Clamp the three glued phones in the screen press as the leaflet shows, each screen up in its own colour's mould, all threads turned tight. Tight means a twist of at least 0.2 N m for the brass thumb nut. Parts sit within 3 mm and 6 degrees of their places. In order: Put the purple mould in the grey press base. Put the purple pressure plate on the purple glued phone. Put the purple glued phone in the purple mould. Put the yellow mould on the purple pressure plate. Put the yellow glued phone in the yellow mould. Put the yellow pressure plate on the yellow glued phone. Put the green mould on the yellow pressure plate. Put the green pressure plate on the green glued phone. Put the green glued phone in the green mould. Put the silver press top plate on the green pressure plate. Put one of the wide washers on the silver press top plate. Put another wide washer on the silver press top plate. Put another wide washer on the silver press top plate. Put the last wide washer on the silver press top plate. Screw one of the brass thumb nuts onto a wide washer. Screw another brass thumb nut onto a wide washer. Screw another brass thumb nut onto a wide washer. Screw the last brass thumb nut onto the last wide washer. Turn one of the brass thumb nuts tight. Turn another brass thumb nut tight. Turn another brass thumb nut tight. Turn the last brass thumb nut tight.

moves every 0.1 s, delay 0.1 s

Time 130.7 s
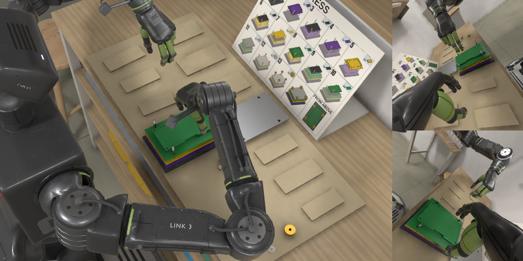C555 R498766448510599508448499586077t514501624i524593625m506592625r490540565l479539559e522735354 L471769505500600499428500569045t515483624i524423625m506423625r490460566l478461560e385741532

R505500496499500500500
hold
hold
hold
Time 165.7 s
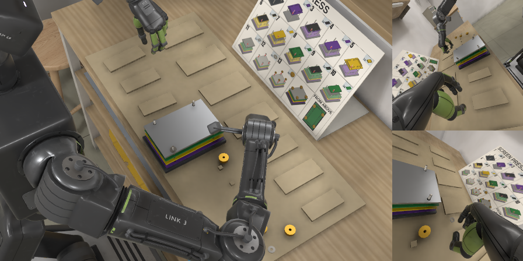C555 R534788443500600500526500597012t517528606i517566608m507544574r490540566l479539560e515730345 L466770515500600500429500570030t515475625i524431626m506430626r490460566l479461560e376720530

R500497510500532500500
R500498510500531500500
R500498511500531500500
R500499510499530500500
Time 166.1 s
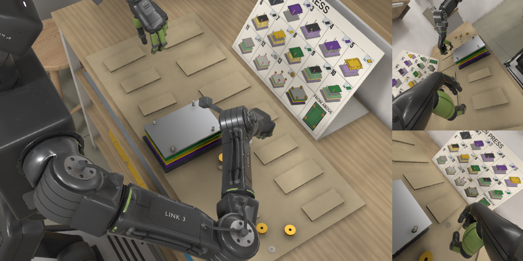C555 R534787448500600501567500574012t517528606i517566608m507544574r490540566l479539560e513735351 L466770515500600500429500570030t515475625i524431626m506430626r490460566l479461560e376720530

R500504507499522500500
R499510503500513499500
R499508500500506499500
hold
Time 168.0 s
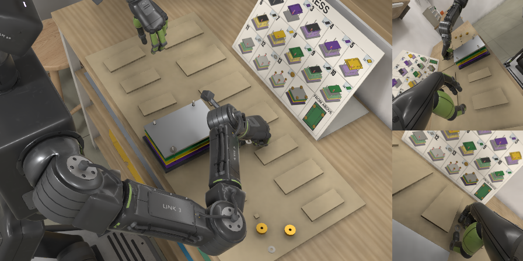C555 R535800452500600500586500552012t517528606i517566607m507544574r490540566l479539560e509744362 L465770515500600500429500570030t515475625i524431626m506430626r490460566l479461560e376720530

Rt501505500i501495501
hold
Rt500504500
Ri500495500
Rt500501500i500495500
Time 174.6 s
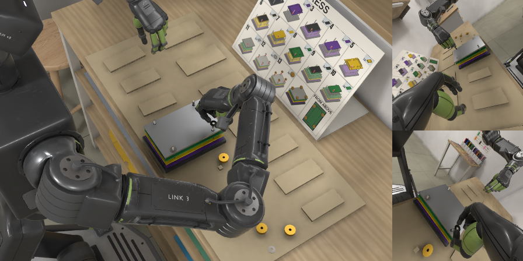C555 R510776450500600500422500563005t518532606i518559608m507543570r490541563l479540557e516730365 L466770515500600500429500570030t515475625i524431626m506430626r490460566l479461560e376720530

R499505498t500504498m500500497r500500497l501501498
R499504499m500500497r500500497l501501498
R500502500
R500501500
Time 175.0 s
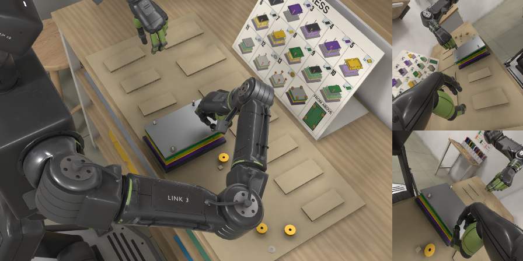C555 R510778450501600500422500563005t518532607i518559608m507544567r490541559l479541554e516731364 L466770515500600500429500570030t515475625i524431626m506430626r490460566l479461560e376720530

R500501500i501495497m500501499r499501499l500501499
R500501499
R500501498
R500501498
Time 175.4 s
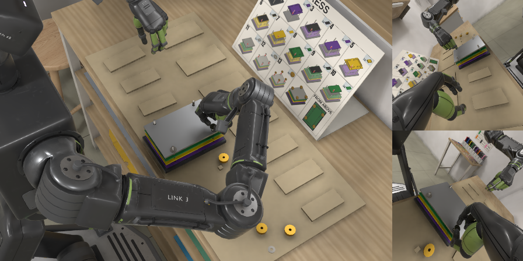C555 R510779450501600500422500563005t518532607i518559608m507544565r490542558l478542552e516731365 L466770515500600500429500570030t515475625i524431626m506430626r490460566l479461560e376720530

hold
hold
hold
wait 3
R499502499e501497501
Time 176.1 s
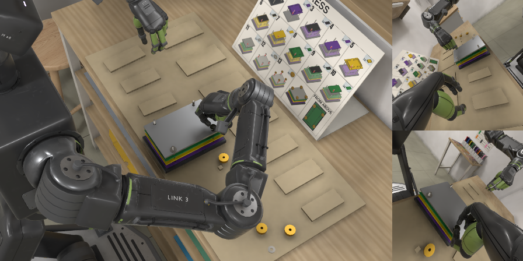C555 R510780450501600500422500563005t518532607i518559608m507545565r490542558l478542552e516731365 L466770515500600500429500570030t515475625i524431626m506430626r490460566l479461560e376720530

R499505499e500499501
R500506499
R500506499
hold
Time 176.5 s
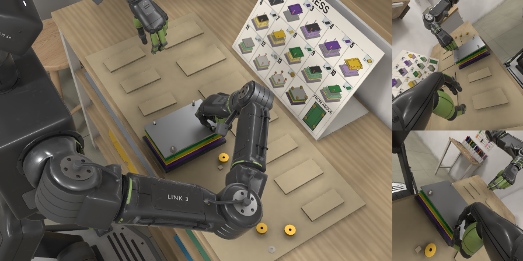C555 R510782450501600500422500563005t518532607i518559608m507545565r490542558l478542552e516731365 L466770515500600500429500570030t515475625i524431626m506430626r490460566l479461560e376720530

R499500499
hold
hold
Rt500503499i501496498
Rt500501499i500499499
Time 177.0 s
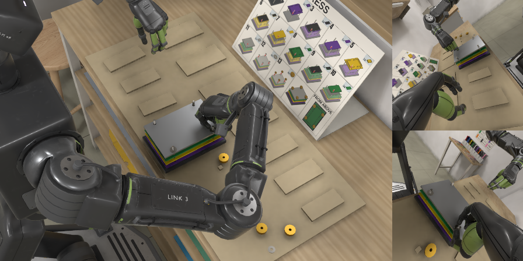C555 R510783450501600500422500563005t518532607i518559608m507545565r490542558l478542552e515732365 L466770515500600500429500570030t515475625i524431626m506430626r490460566l479461560e376720530

Rt500499500i500501500
Rt500496501i499503500
R500498498t500494501i500506500
Rt500497500i499506500m500499504r500498503l500499502
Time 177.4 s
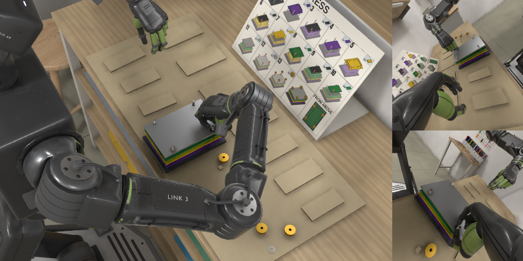C555 R510783450501600500422500563007t518531607i518561608m507545565r490542558l478542552e515732365 L466770515500600500429500570030t515475625i524431626m506430626r490460566l479461560e376720530

Rt500499499m500500506r501497504l501498505
Rm499499507r500499506
Rm499500505r500500504l500500503
Rr500501503l500500502
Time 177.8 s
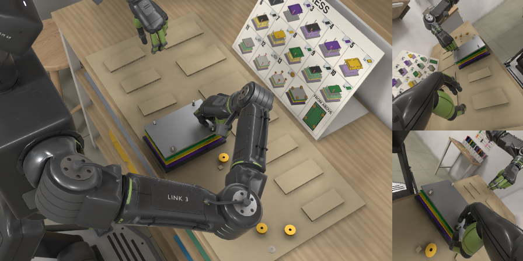C555 R510783450501600500422500563013t518528607i517566608m507544571r490539562l479540557e516731365 L466770515500600500429500570030t515475625i524431626m506430626r490460566l479461560e376720530

Rm500500502r500500502
Ri500499500
R499496499r500500501l500499501
R499488499
R500479497500499500500
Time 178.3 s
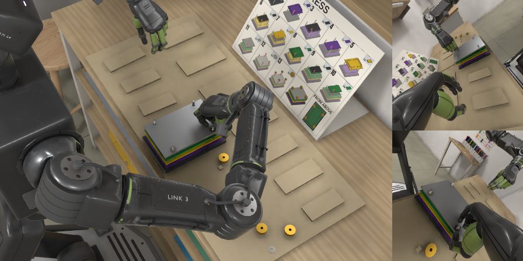C555 R510782450501600500422500563013t518527607i517566608m506543574r490540566l478539559e516731365 L466770515500600500429500570030t515475625i524431626m506430626r490460566l479461560e376720530

R498469490500495500500
R496465481500489500500
R494479467500481500500
R491496455500474500500
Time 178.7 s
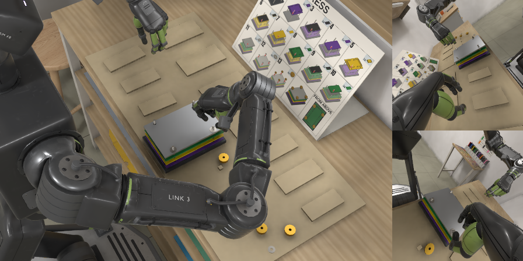C555 R509772448501600500419501558013t518527607i517566608m506543574r490540566l478539559e518726362 L466770515500600500429500570030t515475625i524431626m506430626r490460566l479461560e376720530

R490505449500470500500
R490508447500469501500e499498477
R490509448499470501500
R490509448499470500500
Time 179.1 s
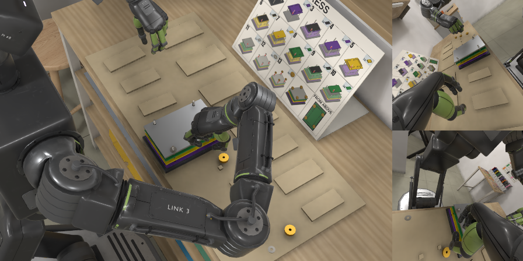C555 R505771426501600501401501517012t518527607i517566608m506543574r490540566l478539559e518726352 L466769515500600500429500570030t515475625i524431626m506430626r490460566l479461560e376720530

R490510449499470500500
R491513452499471500500
R494525467499480500500
R496537483499490501500
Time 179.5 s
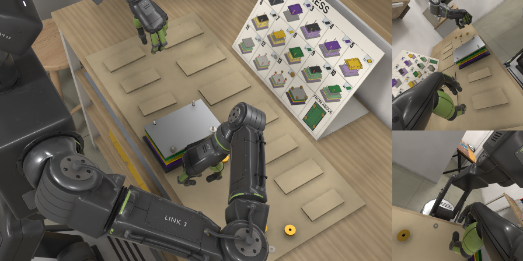C555 R501775404501600501404501472012t518527607i517566608m506543574r490540566l478539559e516725341 L466770515500600500429500570030t515475625i524431626m506430626r490460566l479461560e376720530

R498534493
R499524498500499500500
R500512499
hold
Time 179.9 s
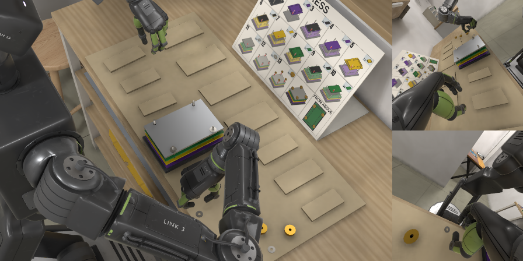C555 R500788399500600500407500464012t518527607i517566608m506543574r490540566l478539559e513730340 L466770515500600500429500570030t515475625i524431626m506430626r490460566l479461560e376720530

hold
hold
hold
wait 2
R499506497
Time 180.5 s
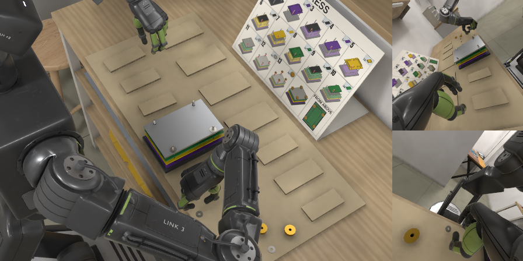C555 R500790399501600500407501464012t518527607i517566608m506543574r490540566l478539559e513731340 L466770515500600500429500570030t515475625i524431626m506430626r490460566l479461560e376720530

R500513495e499501498
R500517495
R500518496
R499516498
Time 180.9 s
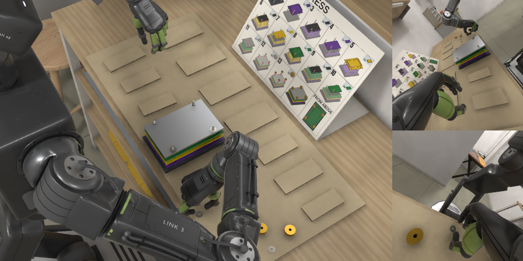C555 R501796398500600500407500464012t518527607i517566608m506543574r490540566l478539559e513732340 L466770515500600500429500570030t515475625i524431626m506430626r490460566l479461560e376720530

R499511499
R499505499
hold
hold
Rt500505500i501495501
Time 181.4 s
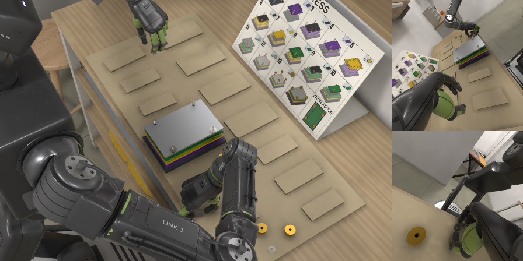C555 R500800398500600500407500464012t518527606i517566607m506543574r490540566l478539559e512734340 L466770515500600500429500570030t515475625i524431626m506430626r490460566l479461560e376720530

hold
Ri500495500
Rt500502500i500495500
Rt500502500i500495500
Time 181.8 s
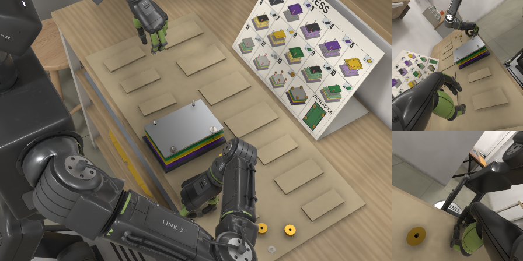C555 R500800398500600500407500464006t518532607i518561608m506543574r490540566l478539559e512734340 L466770515500600500429500570030t515475625i524431626m506430626r490460566l479461560e376720530

Rt500498500i500499500
Rt500501499i500498499m500500499r500500499l501500499
Rt500502498i500497498m500500497r500500497l501500497
R500498499t500504499i501496499
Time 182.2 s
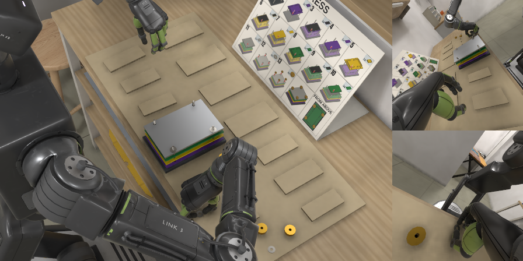C555 R500800398500600500407500464005t518532606i518559607m506543574r490540565l479539559e512734340 L466770515500600500429500570030t515475625i524431626m506430626r490460566l479461560e376720530

R500495499m500500497r500500497l501500497
R500492499t500503498m500500497r500500497
R500491499m500500497r500500497l500501498
R499493499m500500497r500500497l500501498
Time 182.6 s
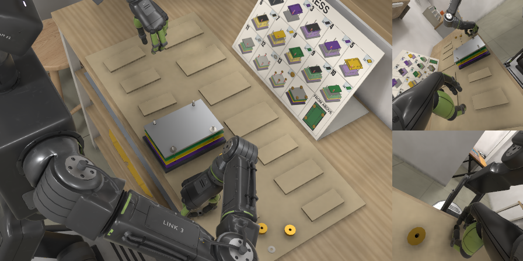C555 R501798398501600500407501464004t518532607i519559608m506543569r490540561l479539555e512733340 L466770515500600500429500570030t515475625i524431626m506430626r490460566l479461560e376720530

R499496499
Rm500500497r500501498l500501498
hold
hold
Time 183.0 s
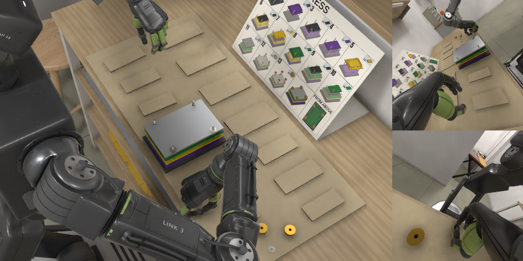C555 R501797398501600500407501464004t518532607i519560608m506543566r490540558l479540553e512732340 L466770515500600500429500570030t515475625i524431626m506430626r490460566l479461560e376720530

R500492499t500502499m500501499r499502499
R499484499t500501499i500497498m500501501r499501500l500500501
R499476500r500501501
R499470501m500500503r500500502l500500502
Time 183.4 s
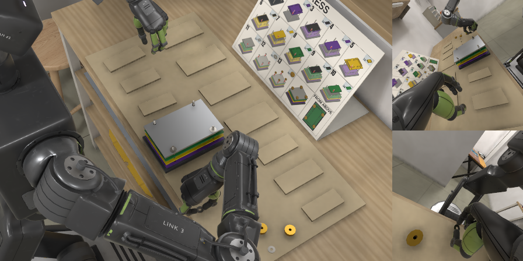C555 R500793398501600500407501464005t518532607i518559608m506544565r490542558l478541553e513731339 L466770515500600500429500570030t515475625i524431626m506430626r490460566l479461560e376720530

R497464505t500500499r500500502l501499502
R493463511m500500503r500499502
R488468520500500501500i500498499r500499502l500499502e508492519
R485476528e508496528
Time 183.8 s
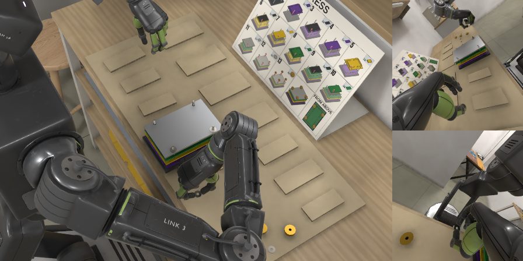C555 R498777402501600501407501464005t518532606i518559608m506544569r490541561l479540555e515727340 L466769515500600500429500570030t515475625i524431626m506430626r490460566l479461560e376720530

R483486534m500500501r500500501l500500501e506501535
R481494536r500500501
R480497536m500500501l501500501
R481498536m500500501
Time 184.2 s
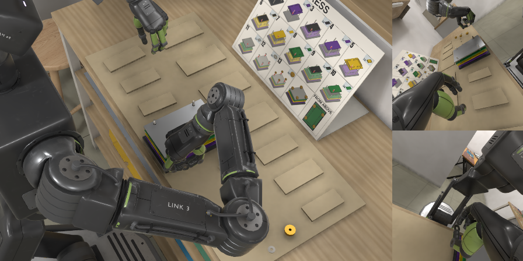C555 R491772417500600500407500464005t518532606i518559608m506544570r490541562l478540556e517727355 L466770515500600500429500570030t515475625i524431626m506430626r490460566l479461560e376720530

R480499537
R480499536m500500501
R481499536
R481499536
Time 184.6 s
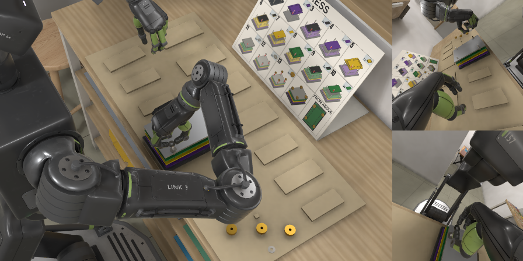C555 R483772432500600500407500464005t518532606i518559608m506544570r490541563l479539557e516729372 L466770515500600500429500570030t515475625i524431626m506430626r490460566l479461560e376720530

R481499535e490497538
R481499534
R483501531
R486503525
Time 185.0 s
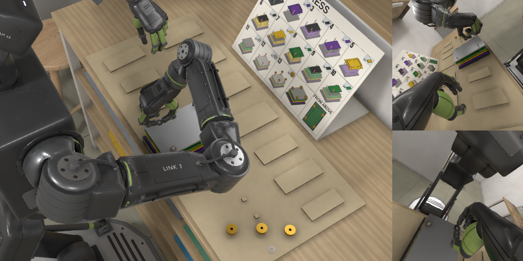C555 R474772450500600500407500464005t518532606i518559608m506544571r490541563l479539557e511729389 L466770515500600500429500570030t515475625i524431626m506430626r490460566l479461560e376720530

R492507514
R496510505
R499507500
hold
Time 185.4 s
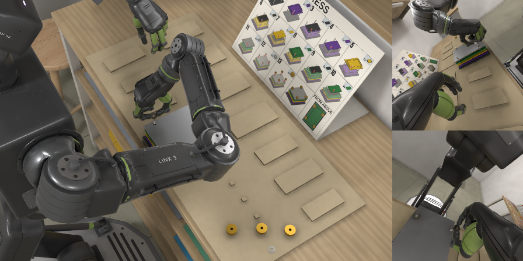C555 R471776456500600500407500464005t518532606i518559608m506544571r490541563l479539557e507730397 L466770515500600500429500570030t515475625i524431626m506430626r490460566l479461560e376720530

hold
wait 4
R500501497t500503499i501496498
R500503497500500499500m500500497r500501498l500501498
R500504497i501495498r500500497
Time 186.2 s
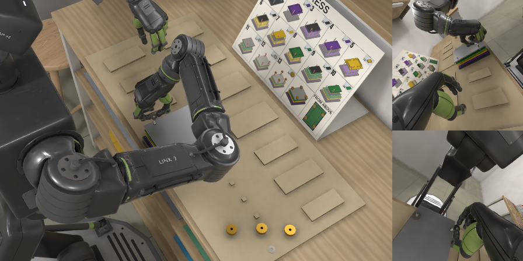C555 R471776456500600500407500464005t518532607i518559608m506544571r490541563l479539557e507730396 L466770515500600500429500570030t515475625i524431626m506430626r490460566l479461560e376720530

R500504498t500504498m500500497r500500497l500500498
R499503499t499504498m500500497r500500497l500501498
R499502499r500501498l500501498
R499501499
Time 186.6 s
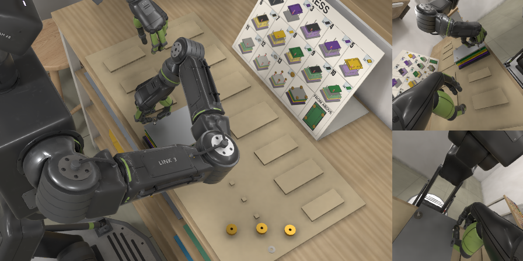C555 R471778456501600500407501464005t518532607i518559608m506544567r490541560l478540555e506731396 L466770515500600500429500570030t515475625i524431626m506430626r490460566l479461560e376720530

R499501499
R499501499
R499502498m500501499r500501499l500500499
hold
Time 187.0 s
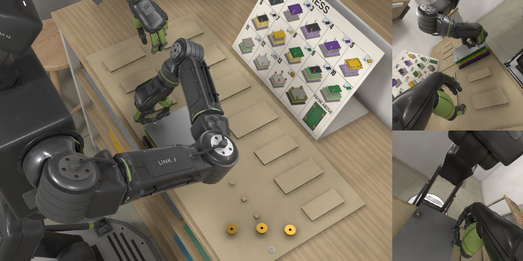C555 R471779456501600500407501464005t517532607i518559608m506544565r490542558l478541553e506732396 L466770515500600500429500570030t515475625i524431626m506430626r490460566l479461560e376720530

R500499499
hold
hold
hold
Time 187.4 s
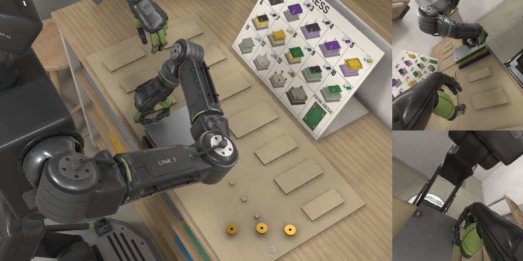C555 R471780456501600500407501464005t517532607i518559608m506545565r490543557l478541552e506732396 L466770515500600500429500570030t515475625i524431626m506430626r490460566l479461560e376720530

hold
hold
R500502498
R500505498
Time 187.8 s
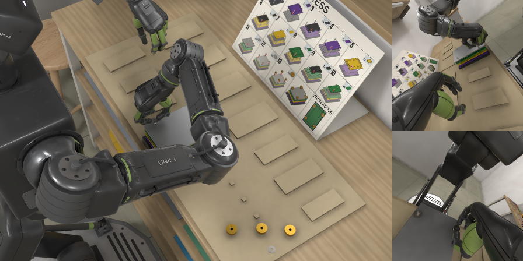C555 R471780456501600500407501464005t517532607i518559608m506545565r490543557l478541552e506732396 L466770515500600500429500570030t515475625i524431626m506430626r490460566l479461560e376720530

R500507499
R500506499
hold
hold
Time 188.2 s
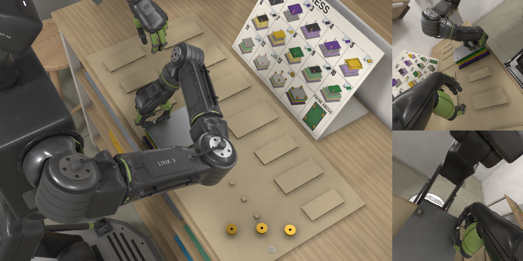C555 R471783456501600500407501464005t517532607i518559608m506545565r490543557l478541552e505733396 L466770515500600500429500570030t515475625i524431626m506430626r490460566l479461560e376720530

hold
Rt500502499i500498499
Rt499500500i500499500
Rt500498500i500502500
Rt500495500i500505500
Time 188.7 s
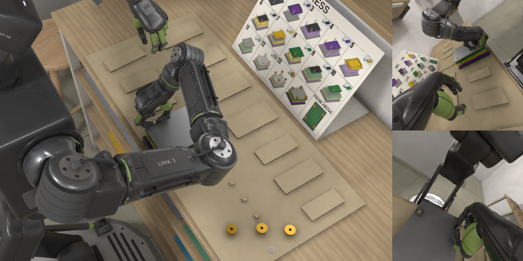C555 R471783456501600500407501464005t517532607i518559608m506545565r490543557l478541552e505733396 L466770515500600500429500570030t515475625i524431626m506430626r490460566l479461560e376720530

Ri499507500m500499502r500500502l500500502
Rm500499505r500498504l501498503
Rt500500499m500500506r500500504l501498503
Rm500500506r500498505l500499502
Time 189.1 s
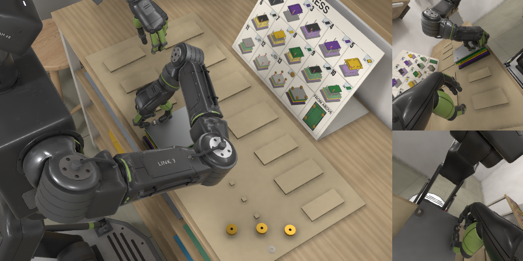C555 R471783456501600500407501464013t517527607i517566608m506544568r490541560l478540554e505733396 L466770515500600500429500570030t515475625i524431626m506430626r490460566l479461560e376720530

Rm500500504r500499505l500500502
Rm500500503
R499498499l501500502
hold
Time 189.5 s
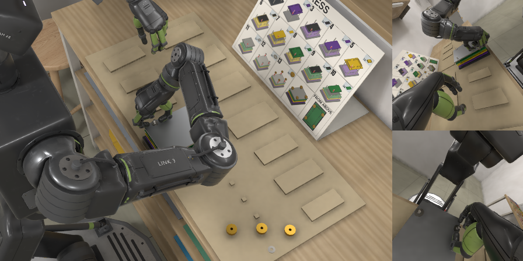C555 R471783456501600500407501464013t517528606i517566608m506544574r490540566l478539557e505733396 L466770515500600500429500570030t515475625i524431626m506430626r490460566l479461560e376720530

R499493499l500500502
R500484498l500500502
R503474495500501500500
R507466491500503500500e511484494
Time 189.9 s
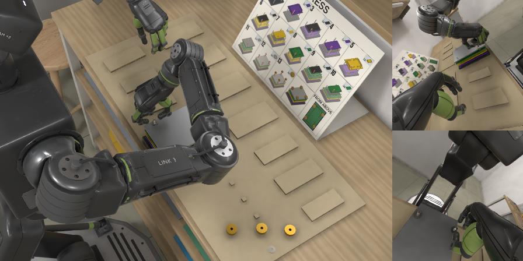C555 R471778456501600500407501464013t517528606i517566608m506544574r490541566l479539559e506732396 L466770515500600500429500570030t515475625i524431626m506430626r490460566l479461560e376720530

R514471482500505500500e515487482
R525488471500508500500e517496466
R532503464500511501500e516502456
R533508462500511501500
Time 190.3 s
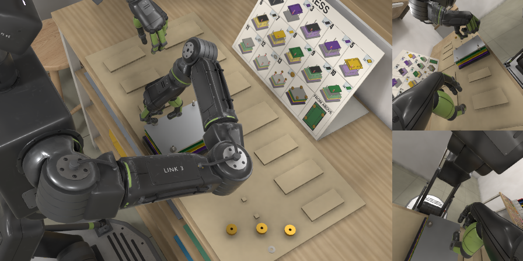C555 R480769447501600501404501474013t517528606i517566608m506544574r490541566l479539560e512728387 L466770515500600500429500570030t515475625i524431626m506430626r490460566l479461560e376720530

R532510463500511500500
R532510463499511500500
R532509463499511500500
R533509464500511500500
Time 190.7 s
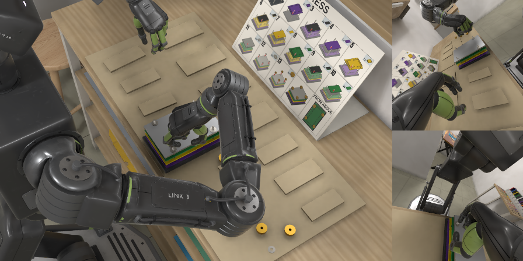C555 R494774430500600500400500491013t517528606i517566608m506544574r490541566l479539560e517729365 L466770515500600500429500570030t515475625i524431626m506430626r490460566l479461560e376720530

R533510463500512500500e499496459
R533510463500512500500e498493461
R533510463500511500500
R533509463500511500500
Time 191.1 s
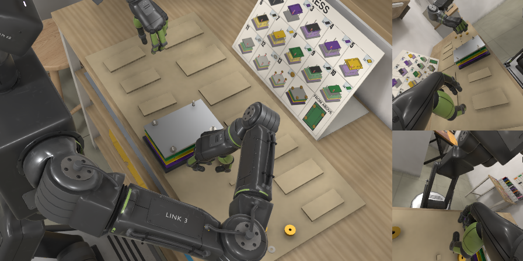C555 R509779414500600500400500509013t517528606i517566608m506544574r490541566l479539560e516727347 L466770515500600500429500570030t515475625i524431626m506430626r490460566l479461560e376720530

R532509463500511500500
R532510463500511500500
R533509464500511499500
R533510464499511499500
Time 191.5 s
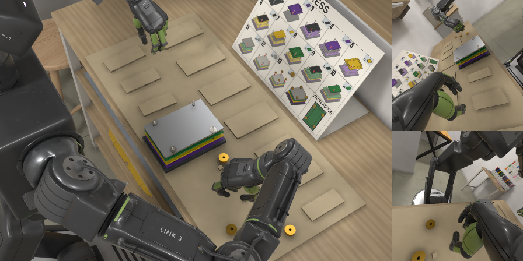C555 R524783398500600501403500526013t517528606i517566608m506544574r490541566l479539560e513726333 L466770515500600500429500570030t515475625i524431626m506430626r490460566l479461560e376720530

R532509464500511500500
R533509463500511500500e497494489
R530504467500510499500
R526496471500509499500
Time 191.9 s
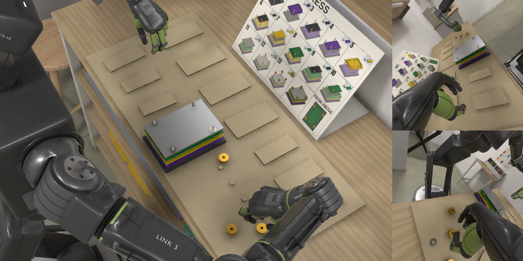C555 R539787382500600500409500542013t517528606i517566608m506544574r490541566l479539560e511724326 L466769515500600500429500570030t515475625i524431626m506430626r490460566l479461560e376720530

R516497480500506500500
R507506491499503500500
R501510499
R499505501
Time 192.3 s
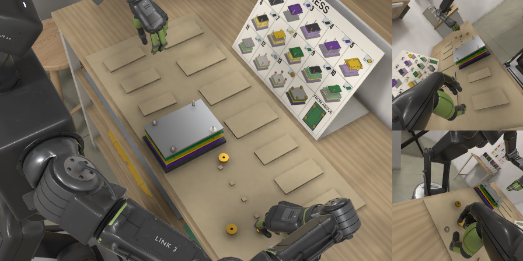C555 R545789375500600500413500549013t517528606i517566608m506544574r490541566l479539560e510723325 L466769515500600500429500570030t515475625i524431626m506430626r490460566l479461560e376720530

hold
hold
R499499499
hold
hold
